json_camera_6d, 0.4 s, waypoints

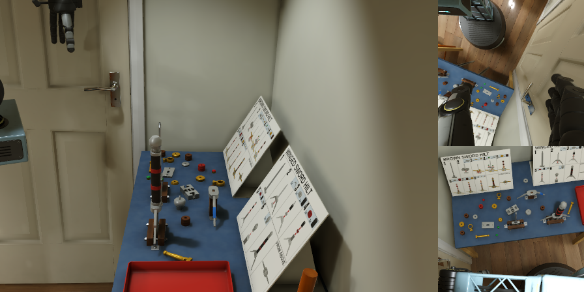R -555 -379 1676, -4 93 37, -44 -35 82, 152, tips 0 -92 176, 30 90 178, 0 90 178, -30 90 178. Camera 791, 4 -93 -37
{"arm": {"position": [-0.555, -0.379, 1.676], "rotation": [-0.896, 0.130, -0.424, -0.441, -0.354, 0.825], "gripper": 0.152, "thumb": [0.000, -0.092, 0.176], "index": [0.030, 0.090, 0.178], "middle": [0.000, 0.090, 0.178], "ring": [-0.030, 0.090, 0.178]}}

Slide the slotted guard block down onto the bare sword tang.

{"arm": {"position": [-0.544, -0.374, 1.667], "rotation": [-0.896, 0.130, -0.424, -0.441, -0.354, 0.825], "gripper": 0.152, "thumb": [0.000, -0.092, 0.176], "index": [0.030, 0.090, 0.178], "middle": [0.000, 0.090, 0.178], "ring": [-0.030, 0.090, 0.178]}}
